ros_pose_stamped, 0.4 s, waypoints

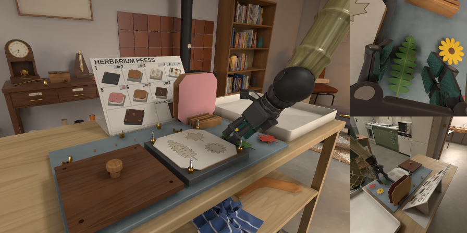R 777 -211 867, 58 -16 -80, -26 -96 0, 63. Base. Camera 555 380 1140, 60 -72 -34, -77 -64 1
pose: {position: {x: 0.7773, y: -0.2114, z: 0.8666}, orientation: {x: 0.940, y: -0.125, z: 0.315, w: 0.045}}
gripper: {position: 0.0631}
base: {forward: 0.0000, left: 0.0000, turn_left: 0.000}

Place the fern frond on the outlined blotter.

pose: {position: {x: 0.7772, y: -0.2111, z: 0.8692}, orientation: {x: 0.940, y: -0.125, z: 0.315, w: 0.045}}
gripper: {position: 0.0456}
